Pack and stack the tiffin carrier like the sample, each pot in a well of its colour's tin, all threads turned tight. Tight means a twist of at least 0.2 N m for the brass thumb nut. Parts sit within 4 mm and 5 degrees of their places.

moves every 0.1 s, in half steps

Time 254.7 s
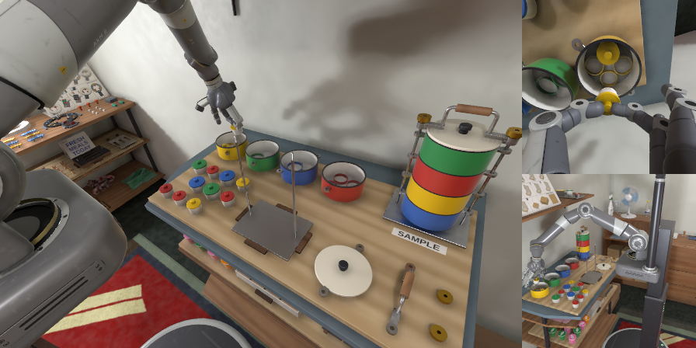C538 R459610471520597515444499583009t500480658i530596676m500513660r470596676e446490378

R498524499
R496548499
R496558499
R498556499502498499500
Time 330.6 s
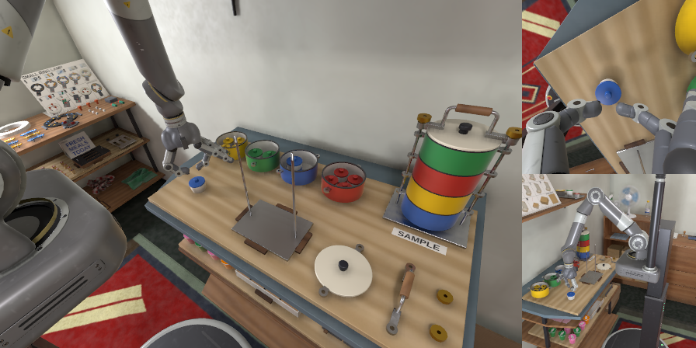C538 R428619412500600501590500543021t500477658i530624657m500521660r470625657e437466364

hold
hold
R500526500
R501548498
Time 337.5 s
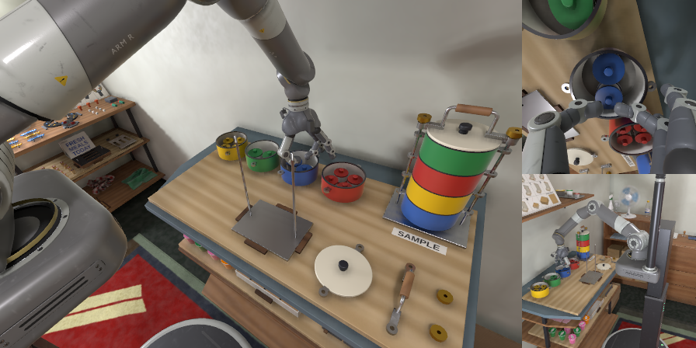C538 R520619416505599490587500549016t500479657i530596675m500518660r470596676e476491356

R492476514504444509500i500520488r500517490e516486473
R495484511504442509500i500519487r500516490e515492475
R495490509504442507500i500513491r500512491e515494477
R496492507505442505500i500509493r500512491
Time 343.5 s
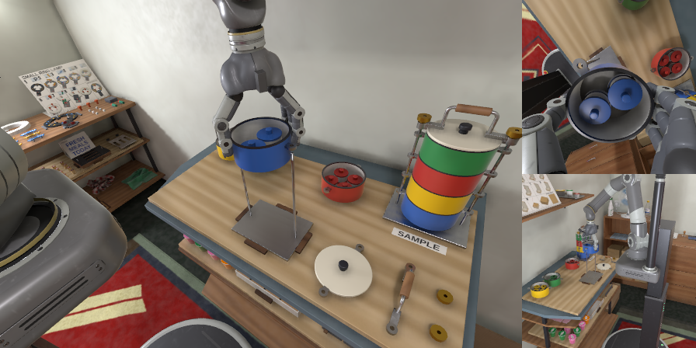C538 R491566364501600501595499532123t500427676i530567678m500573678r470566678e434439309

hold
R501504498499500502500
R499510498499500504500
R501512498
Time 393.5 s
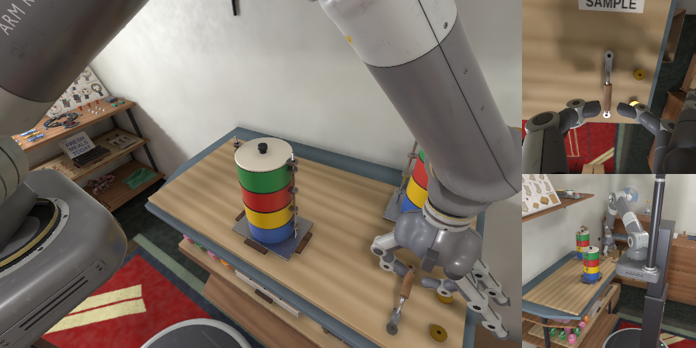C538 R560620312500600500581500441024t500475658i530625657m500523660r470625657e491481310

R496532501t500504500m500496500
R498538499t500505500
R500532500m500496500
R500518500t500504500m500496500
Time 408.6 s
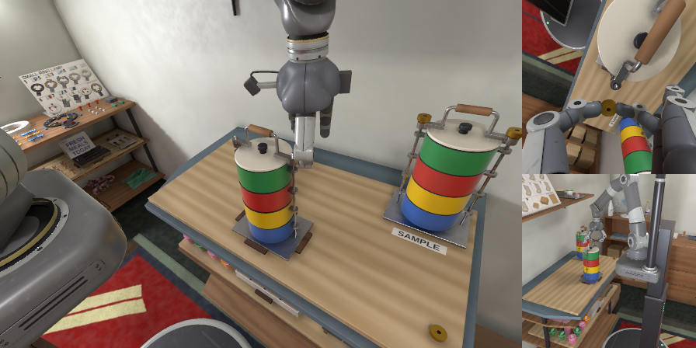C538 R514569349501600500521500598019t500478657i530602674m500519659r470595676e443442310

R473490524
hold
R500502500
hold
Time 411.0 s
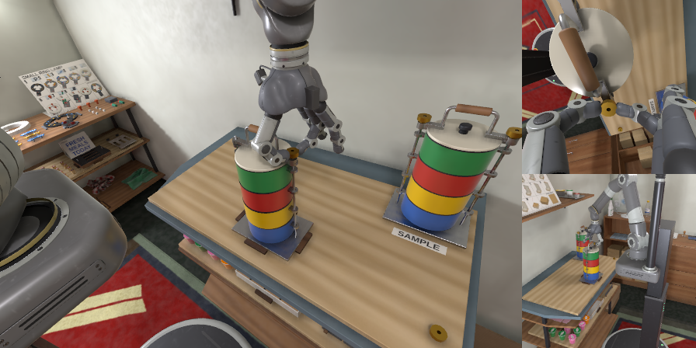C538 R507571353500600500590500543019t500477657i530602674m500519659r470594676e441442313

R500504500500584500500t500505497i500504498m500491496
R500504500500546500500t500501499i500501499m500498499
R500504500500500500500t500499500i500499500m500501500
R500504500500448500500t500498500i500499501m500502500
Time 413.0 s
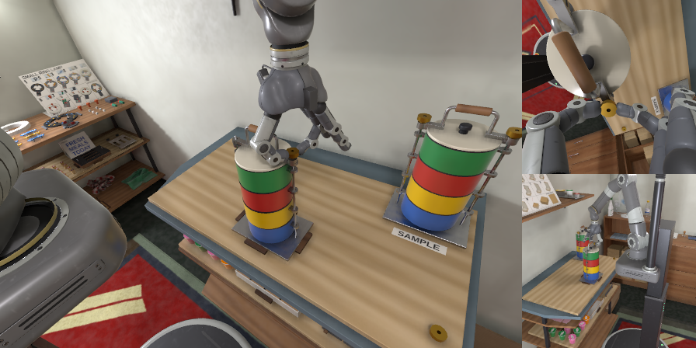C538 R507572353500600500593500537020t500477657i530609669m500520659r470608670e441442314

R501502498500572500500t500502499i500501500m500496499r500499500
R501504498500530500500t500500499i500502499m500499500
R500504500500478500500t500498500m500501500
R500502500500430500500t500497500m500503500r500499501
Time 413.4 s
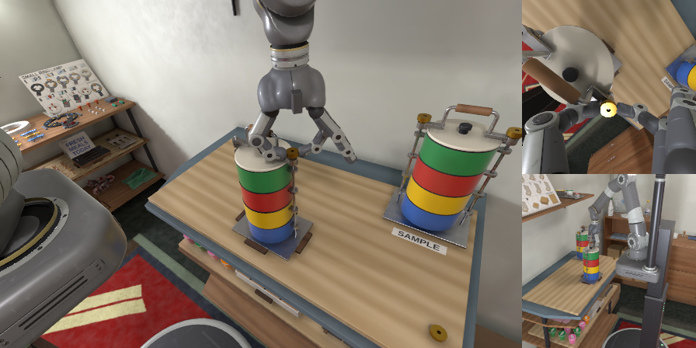C538 R507572353500600500600500508021t500476657i530610669m500520660r470607671e441442314

R500502500500406500500r500498502
R499502502500400500500
R499504502500400500500m500501499r500501500
R500502500500400500500
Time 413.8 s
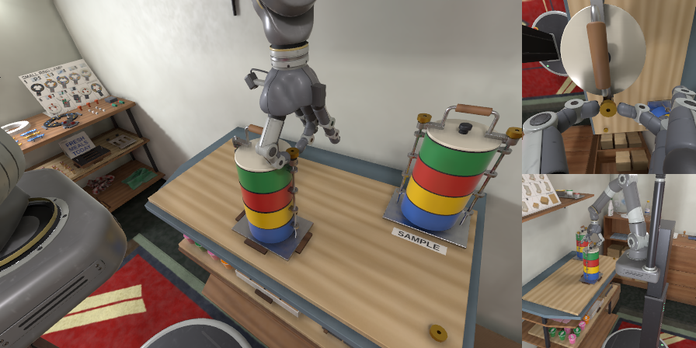C538 R507572353500600500570500571026t500473658i530611668m500523660r470606672e442442312

R498502499500398500500t500504501i500514488m500497501r500519485
R498502499500398500500t500505499i500513489m500496499r500517487
R499502502500406500500t500504500i500512490m500498501r500515487
R499502502500470500500t500503498i500504497m500495498r500506494
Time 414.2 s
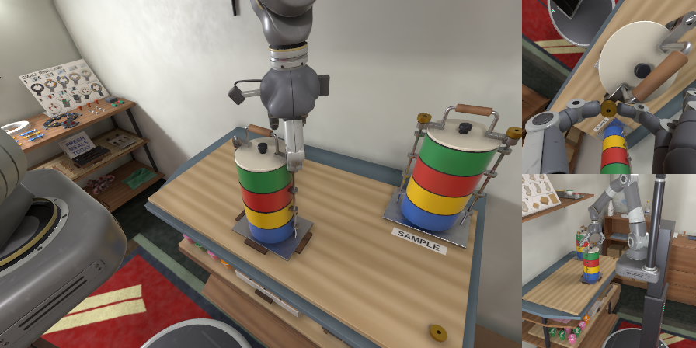C538 R507572353500600500491500600022t500475658i530622659m500521659r470621660e443442310

R502502501500552500500t500507497i500495504m500489495r500499500
R502502501500594500500t500510495i500493506m500484492r500496504
R502502501500602500500t500509496i500493506m500487493r500494505
R502502501500602500500i500492506m500489495r500494504
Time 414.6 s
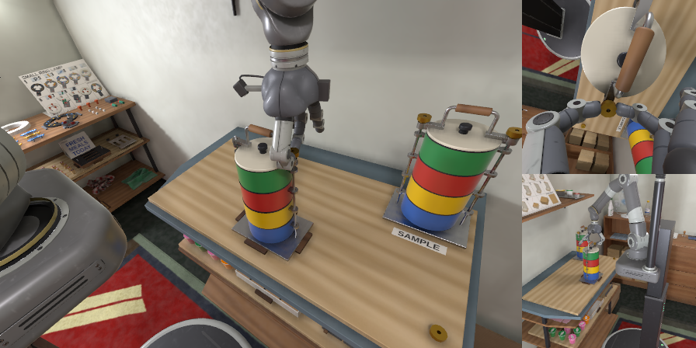C538 R507572353500600500546500589019t500477657i530618663m500519659r470615665e442442312

R502502499500600500500t500507497i500492506m500491496r500494504
R501502498500600500500t500506498i500492506m500493497r500495503
R501502498500602500500t500505498i500492505m500494498r500493504
R501502498500594500500t500504498m500495498r500493504
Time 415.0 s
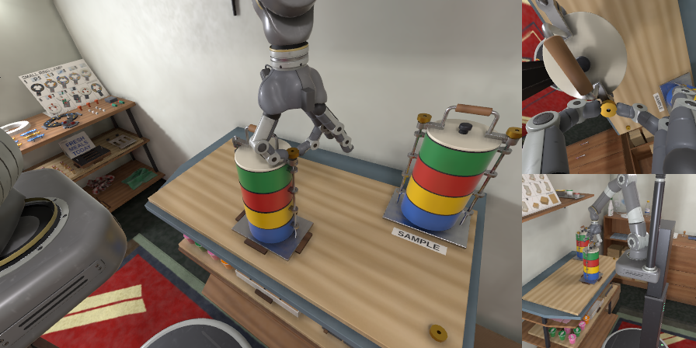C538 R507572353500600500595500530020t500477658i530609669m500520659r470608670e441442314

R501502498500556500500i500497502r500493504
R500502500500518500500i500496502m500496498r500494503
Rt500503499
Ri500499500r500497501
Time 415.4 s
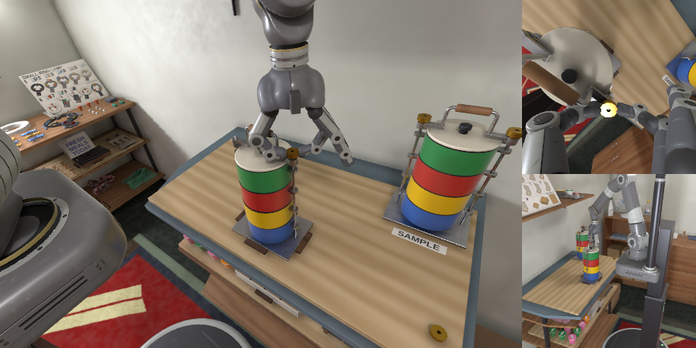C538 R507572353500600500600500505021t500476658i530604672m500520659r470601674e440442315

Rt500502499i500501500m500497499
Rt500501500m500499500r500501500
R501502498500492500500t500499500m500501500r500502499
R500502500500456500500t500498500m500502500e504500487
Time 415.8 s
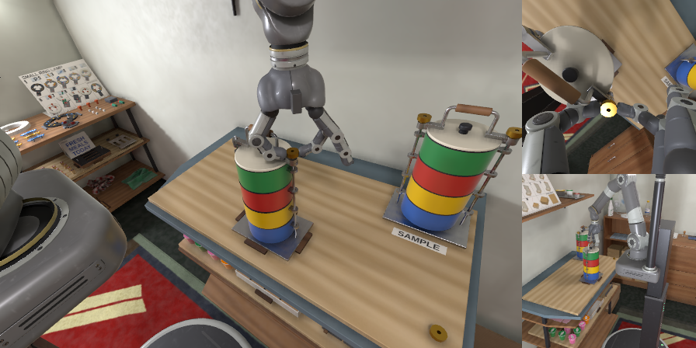C538 R507572353501600500599499512023t500475658i530604673m500521660r470600674e440442315

R500504500499418502500t500497500m500503500
R500504500499402502500
R499502502500400500500i500500499
R499502502500400500500
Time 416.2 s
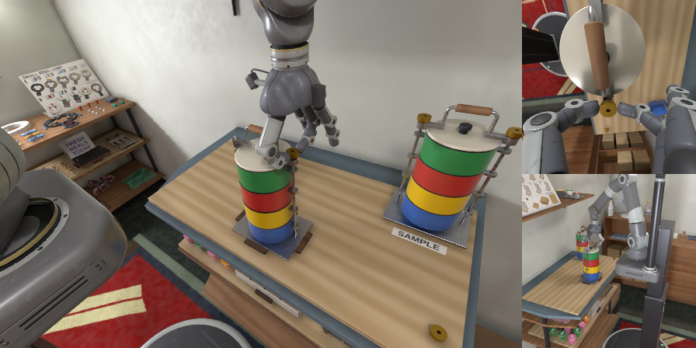C538 R507572353500600500564500577027t500473658i530603673m500524660r470601673e442442312

R498502499500400500500i500506496r500507496
R498502499502400501500t500502500i500522484m500499500r500524483
R498502499502400501500t500506498i500517488m500493497r500520487
R500502500500424500500t500502499i500514489m500499499r500516488
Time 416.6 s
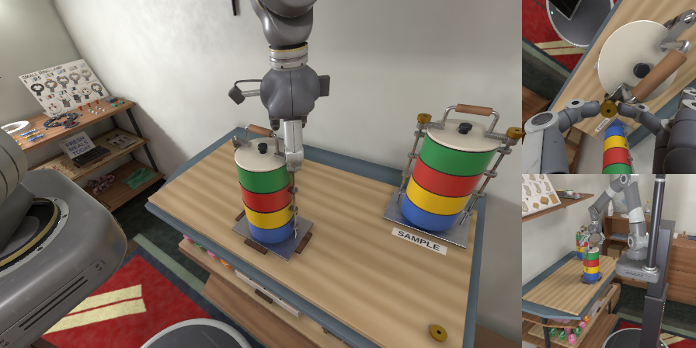C538 R507572353500600500494500600023t500475657i530620661m500521659r470621660e443442310

R502502501498502499500t500506497i500503498m500492496r500502498
R502502501500574500500t500509496i500496503m500486494r500496504
R499502502500600500500t500510496i500492506m500484493r500493506
R500502500500602500500t500510496i500492506r500494505
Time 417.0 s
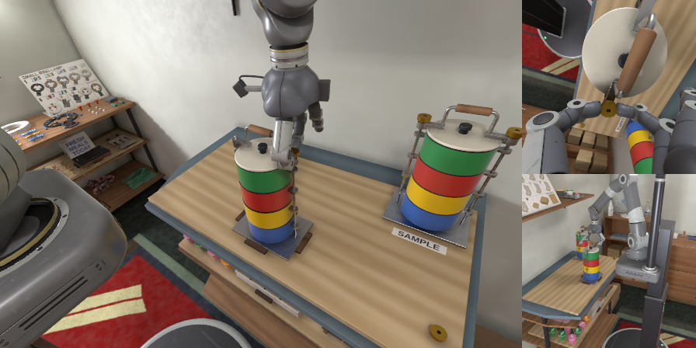C538 R507572353500600500544500590019t500477657i530617663m500519658r470616664e443442311

R502502501500600500500t500509496i500492506m500487494r500493505
R501502498500600500500t500508497i500492505m500489496r500494504
R501502498500602500500t500507497i500492505m500490496r500496502
R501502498500600500500t500506498i500492505m500492497
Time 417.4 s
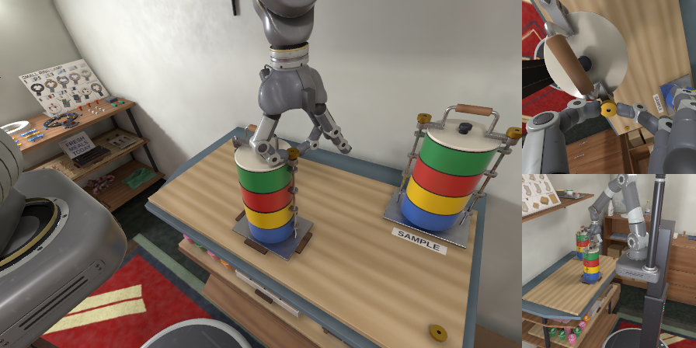C538 R507572353500600500595500532020t500477657i530608669m500520659r470605672e441442314

R501502498500580500500t500503499i500498502m500495498r500502498
R501502498500540500500t500501500i500504498m500499500
R500502500500490500500t500499500m500501500
R500504500500440500500t500497500m500502500
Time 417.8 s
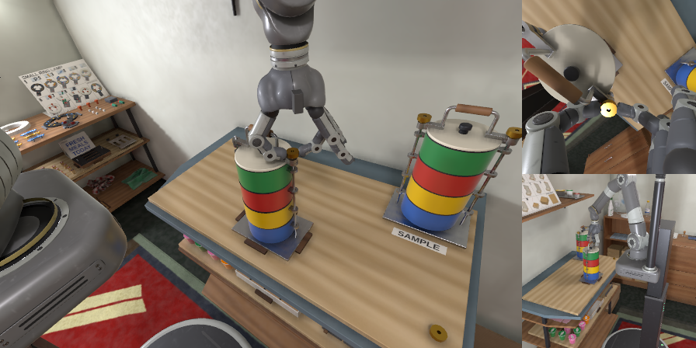C538 R507572353500600500598500518022t500476658i530610669m500521660r470602674e441442315

R500504500500408500500m500502499
R499502502500398500500i500501499r500506496e507500481
R499502502500400500500t500499499
R500502500500400500500t500499499
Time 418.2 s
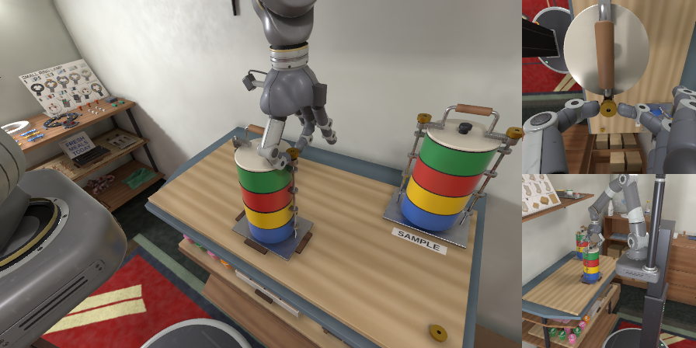C538 R507572353500600500566500576026t500474658i530610668m500523659r470602674e442442312

R500502500500400500500t500503500i500514489m500499501r500517488
R498502499500400500500t500502500m500500501r500522483
R498502499500400500500t500506499i500507494m500493498r500517487
R500502500500454500500t500510496i500495504m500485493r500506495
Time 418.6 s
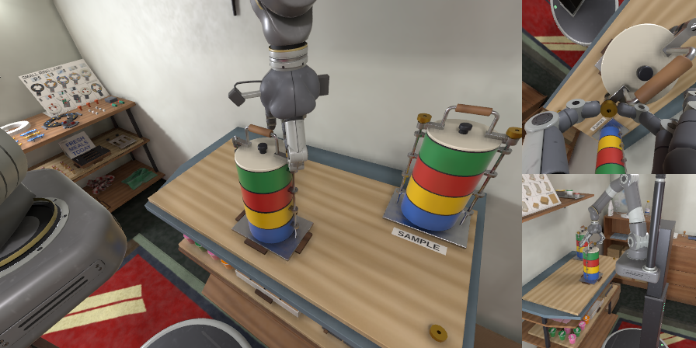C538 R507572353500600500489500599022t500476657i530621660m500521659r470617664e443442309

R501502502500538500500t500513494m500481490r500498501
R502502501500588500500t500510495i500492506m500485492r500495504
R502502501500602500500t500510496i500492506m500486494r500496503
R502502501500602500500t500509497i500492505m500488495r500498502
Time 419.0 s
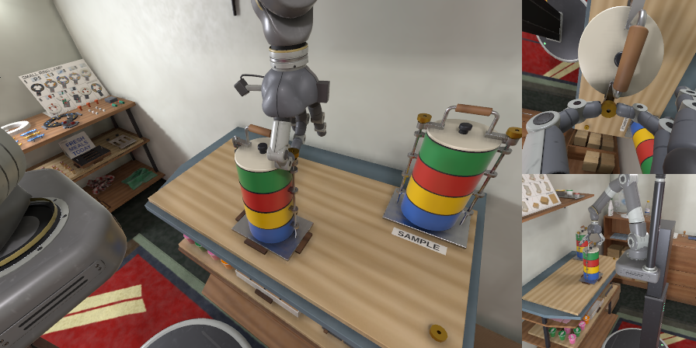C538 R507572353500600500551500586019t500477657i530612667m500520658r470611669e443442311

R502502499500600500500t500508497i500492505m500490496r500498501
R502502499500600500500t500506498i500492505m500492497
R502502499500602500500t500505498i500492505m500493497r500499501
R502502499500598500500t500504498m500495498
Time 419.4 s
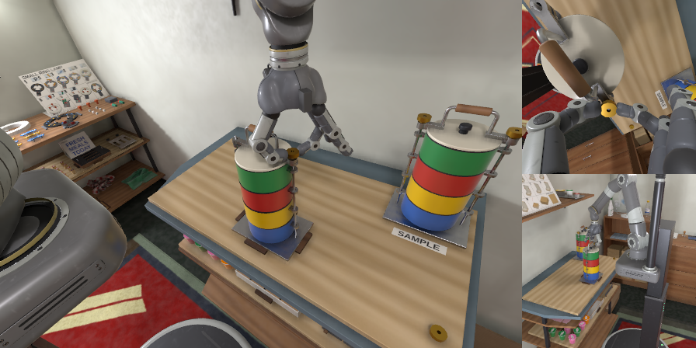C538 R507572353500600500597500525020t500477658i530602673m500520659r470606672e441442314

R501504498500564500500t500502499i500500499m500498499r500502499
Rt500500499i500505497m500500499
R501504498499468502500t500498500m500501500
R502504499499422502500t500497500m500502500
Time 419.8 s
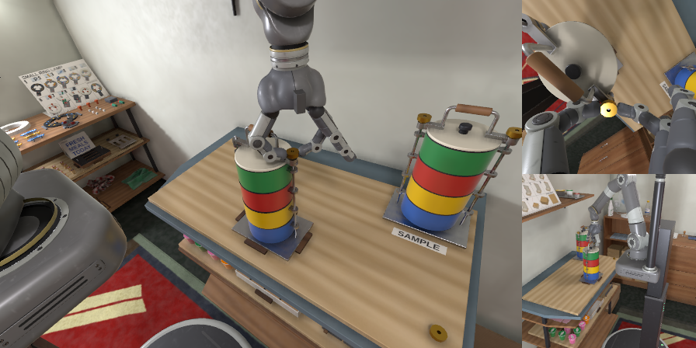C538 R507572353500600500597500525023t500475657i530606671m500522659r470606672e441442315

R500502500500404500500m500502500
R499502502500400500500m500502500
R499502502500398500500
R500502500500398500500i500501499r500502499e505500481
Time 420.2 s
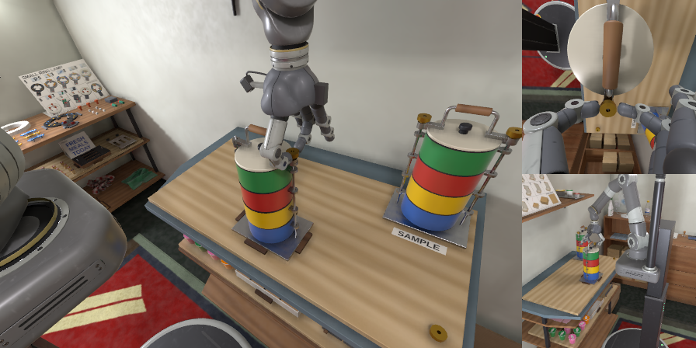C538 R507572353500600500559500581027t500474657i530606670m500523659r470606672e442442313

R498502499500400500500t500501501i500518486m500500501r500519485
R498502499500400500500t500505499i500516489m500495499r500517487
R498502501500414500500t500510496i500507495m500487494r500510492
R500502500500488500500t500514493i500493505m500480489r500497502
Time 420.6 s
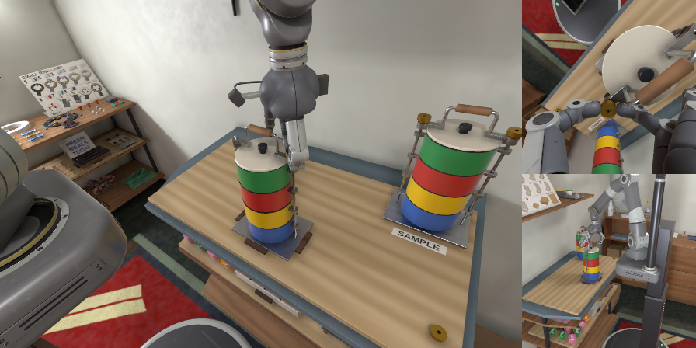C538 R507572353500600500489500599020t500477657i530619661m500520658r470620661e443442309

R502502501500564500500t500512494i500492506m500484492r500492506
R502502501500596500500t500510495i500492506m500485493r500492506
R502500501500602500500t500509496i500492505m500487494r500492506
R502500501500602500500i500492505m500488495r500492505
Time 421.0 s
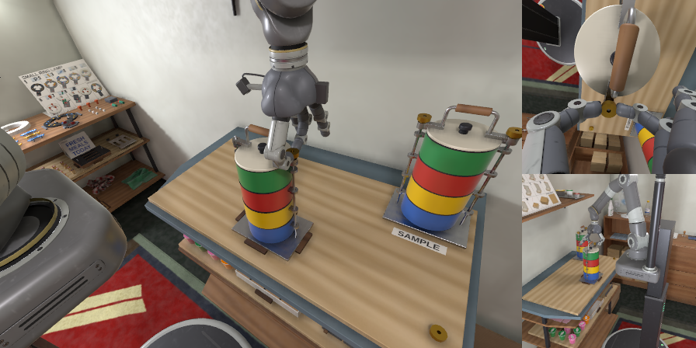C538 R507572353500600500558500582019t500478657i530609669m500520658r470611668e442442312

R502502499500600500500t500507497i500492505m500490496r500492505
R502502499500600500500t500506497i500492505m500492497r500493504
R502502499500602500500t500505498i500492504m500493498r500492504
R502502499500588500500t500504498i500493503m500495498
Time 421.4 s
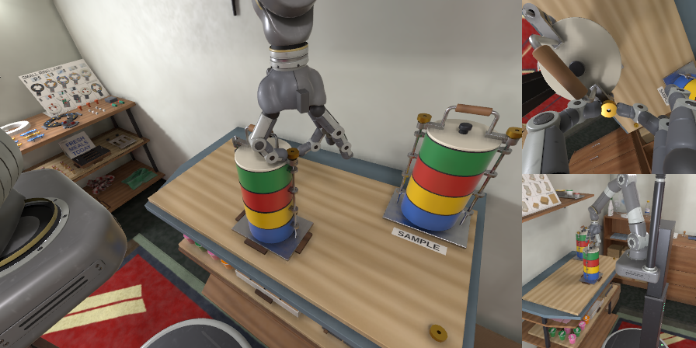C538 R507572353500600500596500526020t500477657i530601674m500520659r470603673e441442314

R502502499500548500500i500495502r500494503
R501504498500514500500t500503498i500496502m500496498r500494503
hold
hold
R501502498t500502499i500499500m500497499r500499500
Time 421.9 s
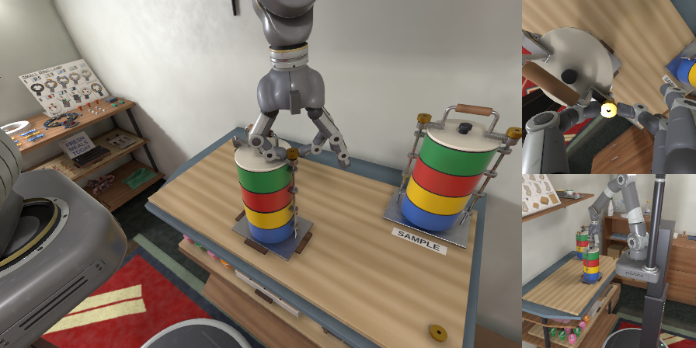C538 R507572353500600500600500505021t500477657i530595676m500520659r470595676e441442315

R501502498500490500500t500501500i500501499m500499500r500501499
R501502498500456500500t500499500m500501500r500502499
R501502498499418502500t500498500m500503500
R500504500499402502500t500497500i500501500
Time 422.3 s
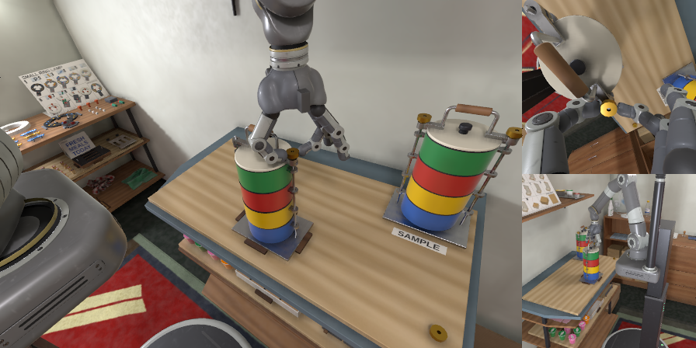C538 R507572353500600500596500528023t500476658i530595676m500522659r470596676e441442314

R499504502502400501500
R499502502502398501500
R498502501500400500500i500505498r500505498e505500483
R498502501500400500500t500502500i500529481m500501501r500528482
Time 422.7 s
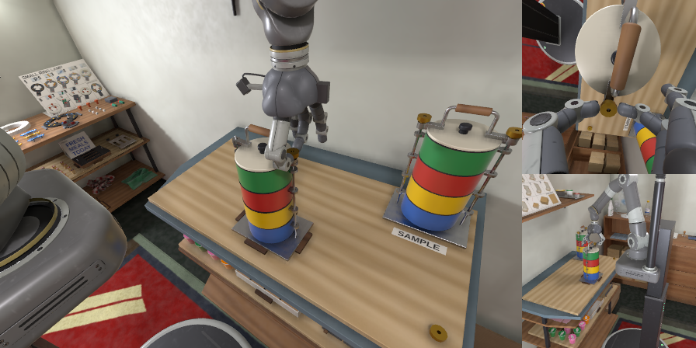C538 R507572353500600500539500592027t500473658i530597675m500524659r470598675e443442311

R500502500500400500500t500505499i500526483m500496499r500525484
R500502500500424500500t500504500i500521485m500497501r500520485
R500502500500504500500t500504498i500505496m500494497r500505496
R500502500500574500500t500508496i500495504m500488494r500497502
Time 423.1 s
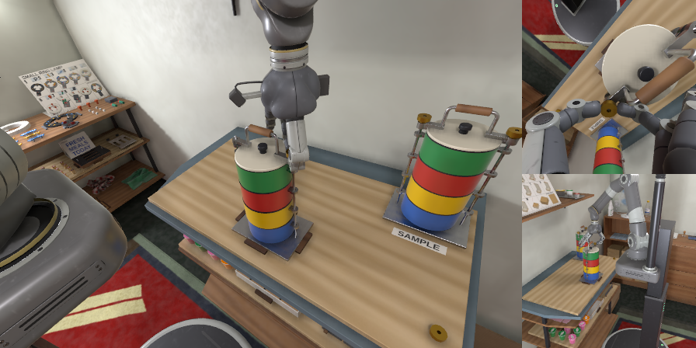C538 R507572353500600500498500600022t500476657i530624658m500521659r470623659e443442310

R500502500500598500500t500510495m500485492r500492506
R502502501500602500500t500508496i500492506m500487494r500492506
R502500501500602500500t500509497i500492506r500492506
R502500499500600500500t500508497i500492506m500488495r500492505
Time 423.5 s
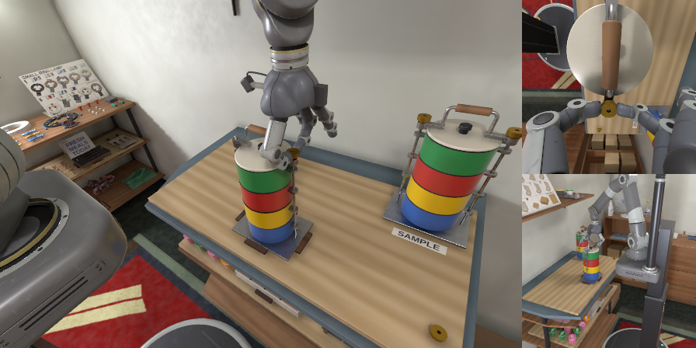C538 R507572353500600500569500573019t500477657i530615665m500520658r470615665e442442312

R501502498500600500500t500507497i500492505m500489496r500492505
R501502498500602500500t500506497i500492505m500491496r500492505
R501502498500580500500t500503499i500498502m500495498r500498501
R501502498500538500500t500501500i500504498m500499500r500504498
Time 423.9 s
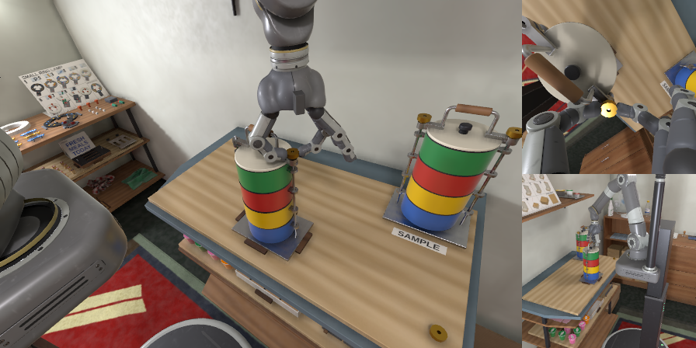C538 R507572353500600500600500509020t500477657i530607671m500520659r470606671e441442315

R501502498500490500500t500499500i500505497m500501500
R500502500500440500500t500497500m500502500
R500504500500408500500m500502499r500501499
R500504500500400500500i500502498
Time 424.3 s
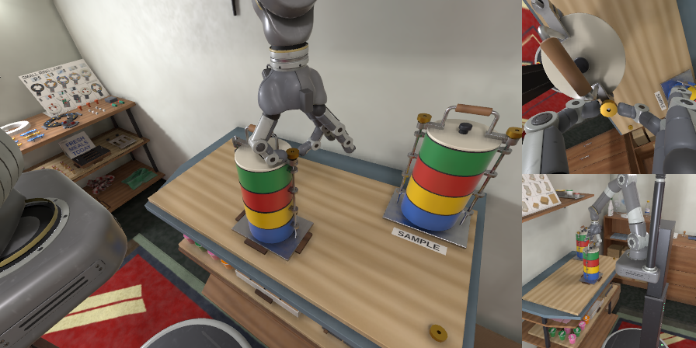C538 R507572353500600500593500536024t500475658i530609670m500522659r470611668e441442314

R499502502500400500500
R499502502500398500500i500501499e507500483
R498502501500398500500t500503500i500518486m500499501r500514489
R498502499500400500500t500502500r500513490
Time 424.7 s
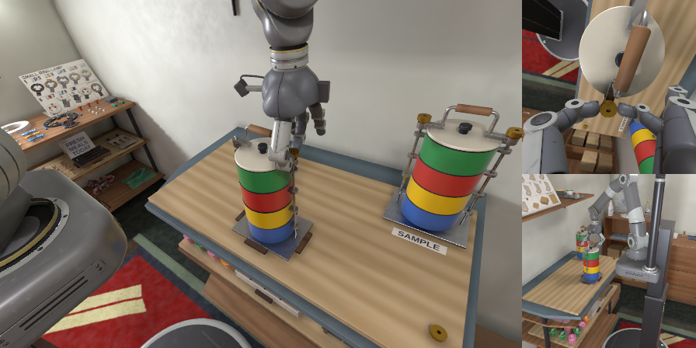C538 R507572353500600500531500595026t500474657i530608670m500523659r470613666e443442311

R500502500500402500500t500506498i500514489m500493498r500507495
R500502500500454500500t500510496i500501499m500485493r500494505
R502502501500538500500t500513494i500493506m500482490r500492506
R502502501500588500500t500510495i500492506m500486492r500492506
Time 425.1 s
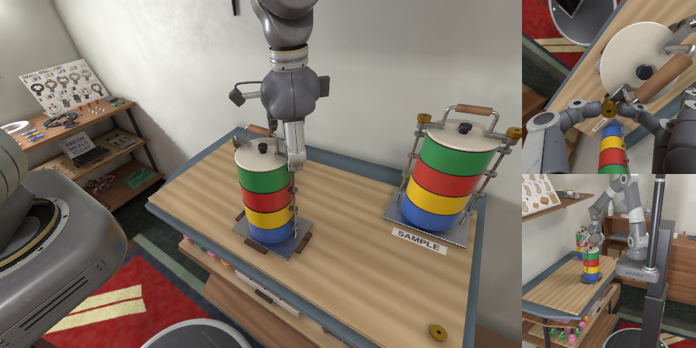C538 R507572353500600500505500600019t500478657i530619662m500520658r470617663e443442310

R502500501500600500500t500510496i500492506m500486494r500492506
R502500501500602500500t500508497i500492506m500488495r500492505
R502502501500602500500t500507497i500492505m500490496r500492505
R502502499500600500500t500506497i500493505m500492496r500492505
